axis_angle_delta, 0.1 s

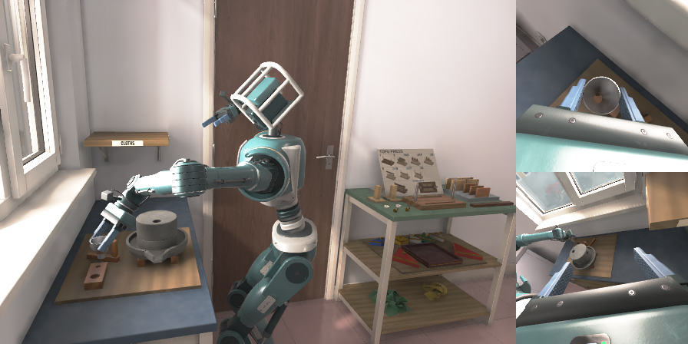R 314 -213 446, 65 61 -47, 61 -77 -16, 110. L 525 396 139, 44 51 -74, 76 -65 1, 57. Base. Camera -10 1323 624, 7 -97 -24, -100 -8 4

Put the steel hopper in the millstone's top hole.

right position: 0.0 0.0 0.0
left position: -2.3 -3.1 3.6; rotation: 0.50 0.42 0.76 0.2; gripper: 4.7
base: 0.0 0.0 0.0
